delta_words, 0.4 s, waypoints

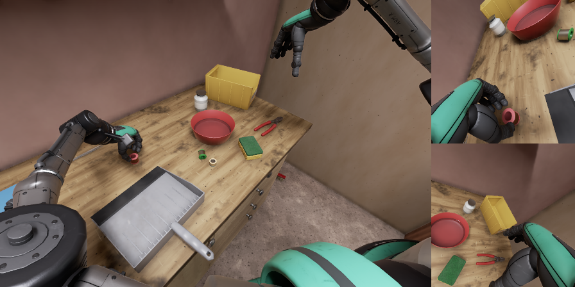R 200 199 526, 0 100 0, -24 0 97, 96, tips 15 -12 123, 21 106 124, 4 106 125, -13 107 122, -28 104 102. L -248 497 437, -1 100 0, -28 0 -96, 31, tips 15 -23 124, 21 -70 126, 4 -70 125, -12 -71 122, -28 -72 109. Camera 539, 5 70 71, 100 -6 0

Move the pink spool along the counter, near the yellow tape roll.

R right 0 L right 1 down 21 tipaway 0 close 22t500493499i500509499m500505499r500511500l500510500
